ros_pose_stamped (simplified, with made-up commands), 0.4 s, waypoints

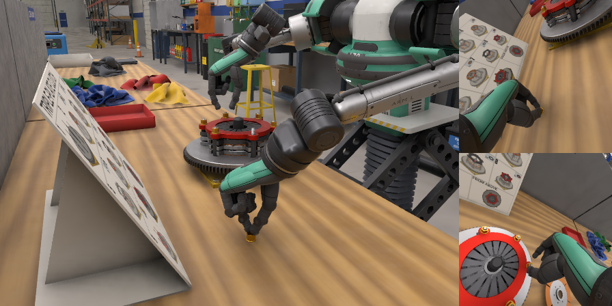R 452 -77 139, 0 0 -100, 91 -41 0, 10, tips 15 29 125, 15 64 126, 6 44 75, -10 40 66, -22 39 59. L 558 310 23, 1 0 -100, -52 86 -1, 0, tips 16 -41 123, 17 -54 123, 7 -45 62, -10 -43 56, -22 -42 51. Base. Camera 797 820 342, -35 -88 -32, -93 37 -1
right_pose: {position: {x: 0.4518, y: -0.0775, z: 0.1394}, orientation: {x: -0.839, y: -0.545, z: 0.000, w: 0.002}}
right_gripper: {position: 0.0095}
right_thumb: {thumb_x: 0.0152, thumb_y: 0.0295, thumb_z: 0.1246}
right_index: {index_x: 0.0152, index_y: 0.0644, index_z: 0.1257}
right_middle: {middle_x: 0.0061, middle_y: 0.0436, middle_z: 0.0746}
right_ring: {ring_x: -0.0100, ring_y: 0.0404, ring_z: 0.0661}
right_little: {little_x: -0.0217, little_y: 0.0395, little_z: 0.0594}
left_pose: {position: {x: 0.5577, y: 0.3103, z: 0.0231}, orientation: {x: -0.269, y: 0.963, z: -0.002, w: 0.006}}
left_gripper: {position: 0.0000}
left_thumb: {thumb_x: 0.0158, thumb_y: -0.0413, thumb_z: 0.1225}
left_index: {index_x: 0.0166, index_y: -0.0538, index_z: 0.1234}
left_middle: {middle_x: 0.0069, middle_y: -0.0454, middle_z: 0.0624}
left_ring: {ring_x: -0.0100, ring_y: -0.0426, ring_z: 0.0563}
left_little: {little_x: -0.0219, little_y: -0.0419, little_z: 0.0512}
base: {forward: 0.0000, left: 0.0000, turn_left: 0.000}

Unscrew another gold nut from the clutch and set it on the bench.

right_pose: {position: {x: 0.4531, y: -0.0794, z: 0.1359}, orientation: {x: -0.966, y: -0.259, z: 0.007, w: 0.003}}
right_thumb: {thumb_x: 0.0150, thumb_y: 0.0296, thumb_z: 0.1248}
right_index: {index_x: 0.0149, index_y: 0.0643, index_z: 0.1257}
right_middle: {middle_x: 0.0060, middle_y: 0.0435, middle_z: 0.0750}
right_ring: {ring_x: -0.0101, ring_y: 0.0398, ring_z: 0.0665}
right_little: {little_x: -0.0214, little_y: 0.0390, little_z: 0.0601}
left_pose: {position: {x: 0.5571, y: 0.3111, z: 0.0147}, orientation: {x: -0.268, y: 0.964, z: -0.001, w: 0.003}}
left_thumb: {thumb_x: 0.0161, thumb_y: -0.0486, thumb_z: 0.1200}
left_index: {index_x: 0.0176, index_y: -0.0465, index_z: 0.1205}
left_ring: {ring_x: -0.0101, ring_y: -0.0427, ring_z: 0.0560}
left_little: {little_x: -0.0214, little_y: -0.0417, little_z: 0.0515}
base: {forward: 0.0000, left: -0.0001, turn_left: 0.000}
